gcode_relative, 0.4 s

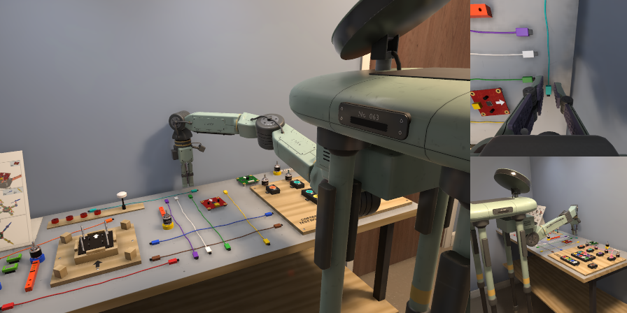R 850 255 53, 0 0 -100, 100 -2 0, 19. Base. Camera -332 513 539, 88 -35 -31, -38 -92 -5

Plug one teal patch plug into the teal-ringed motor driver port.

G91 G1 X0.2 Y-3.5 Z-9.0
